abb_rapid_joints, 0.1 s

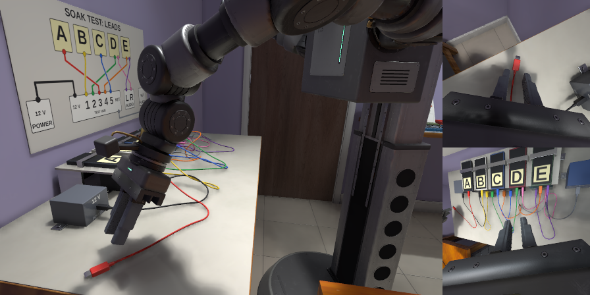R joints 120 50 -105 129 -63 0 -6, 504 -234 305, 39 29 -87, 0 -95 -31, 17. L joints 91 35 -120 81 -57 -24 -8, 657 397 63, 40 29 -87, 58 -81 0, 25. Torso joints 733. Base. Camera 515 772 321, -8 -95 -29, -100 8 2
T_ROB_R: MoveAbsJ [119.9,50.3,-104.8,128.7,-63.3,0.1,-5.7], vmax, fine, tool0;
T_ROB_R: g_MoveTo 17.1;
T_ROB_L: MoveAbsJ [91.3,35.1,-120.2,81.1,-57.1,-24.3,-7.7], vmax, fine, tool0;
T_ROB_L: g_MoveTo 25.1;
Set_torso [732.6];
Set_base [0.0,0.0,0.0];

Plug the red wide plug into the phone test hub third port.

T_ROB_L: MoveAbsJ [90.8,34.8,-120.3,80.1,-56.4,-24.1,-8.3], vmax, fine, tool0;
